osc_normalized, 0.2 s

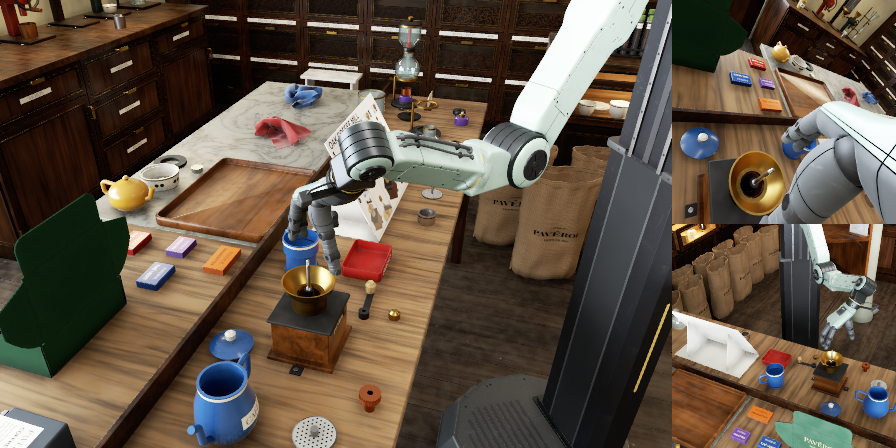R 668 85 255, 0 1 -100, 31 -95 -1, 115, tips 19 -12 148, 31 123 150, 8 123 150, -13 48 80. Base. Camera 821 919 817, -19 -83 -52, -97 22 0

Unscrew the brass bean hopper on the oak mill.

[0.048, -0.120, -0.048, -0.001, 0.004, -0.212, -1.00, 0.000, 0.000, 0.000, 0.000, 0.000, 0.000, 0.000, 0.000, 0.000, 0.000, 0.000, 0.000, 0.000, 0.000, 0.000]
